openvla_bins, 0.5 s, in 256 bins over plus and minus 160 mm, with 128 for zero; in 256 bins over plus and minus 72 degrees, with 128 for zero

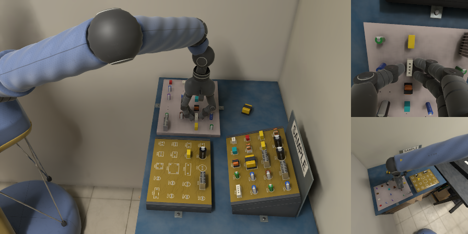R 83 -11 1363, -5 74 67, -100 -8 2, 17, tips 0 -20 176, 15 19 178, -15 19 178. Base. Camera 928, 0 -74 -67

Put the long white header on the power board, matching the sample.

128 128 128 128 128 128 13 128 132 127 128 125 128 128 123 128 128 128 128
